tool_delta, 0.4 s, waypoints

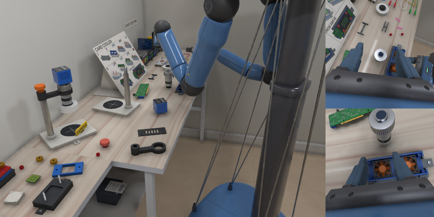R 98 570 1500, -67 72 18, 27 0 96, 55. L 2 418 1505, 5 67 74, 100 0 -7, 70. Base. Camera 646, -1 45 89, 100 2 0

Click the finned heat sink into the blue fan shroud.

R501500499500500500500 B501499499
